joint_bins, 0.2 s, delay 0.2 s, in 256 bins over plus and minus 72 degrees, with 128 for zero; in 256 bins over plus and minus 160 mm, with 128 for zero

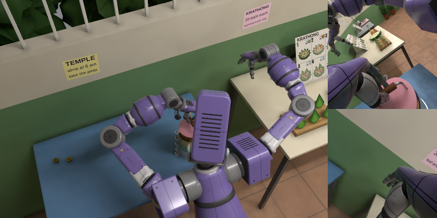R joints 13 114 34 80 108 -67 4, 544 -466 295, 0 0 -100, 100 0 0, 96, tips 15 -12 123, 21 106 124, 4 106 125, -13 107 122. L joints 141 25 -77 109 113 -67 -4, 391 -78 257, 1 1 -100, 3 100 1, 9, tips 16 -34 124, 24 -59 125, 6 -59 125, -10 -43 56. Torso joints 301. Base. Camera -403 379 1502, 57 -23 -79, -40 -92 -2

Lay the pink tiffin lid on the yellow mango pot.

128 128 128 128 128 128 128 255 128 128 128 128 128 128 128 128 128 128 128 128 126 129 128 130 126 131 128 0 128 128 128 128 128 128 128 128 128 128 128 128 128 128 128 128
